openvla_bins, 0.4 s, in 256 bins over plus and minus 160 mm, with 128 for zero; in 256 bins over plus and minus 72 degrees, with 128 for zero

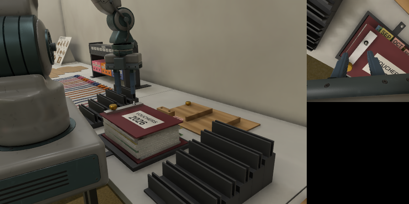R -92 -40 813, 4 95 31, 97 3 -23, 38. Base. Camera 364, -5 -95 -31

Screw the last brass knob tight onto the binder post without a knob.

180 114 177 126 100 119 88 128 128 128
